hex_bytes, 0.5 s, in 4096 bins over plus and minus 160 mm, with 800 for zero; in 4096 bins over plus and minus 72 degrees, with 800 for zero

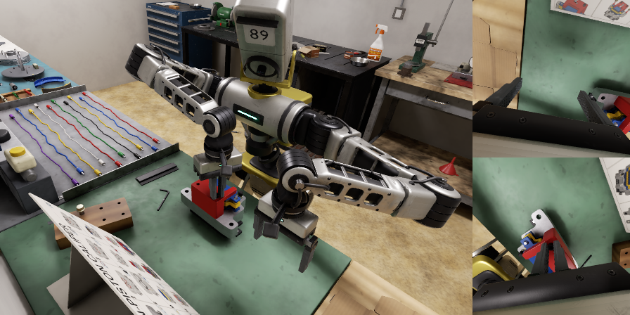R -19 520 602, 0 100 0, -88 0 -47, 12. L 125 516 425, 1 100 0, -73 0 68, 110. Base. Camera 664, 3 56 83, 100 -6 0

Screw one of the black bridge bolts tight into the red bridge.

8017FE7F77FF801E6CF06800800800800800800000800800800
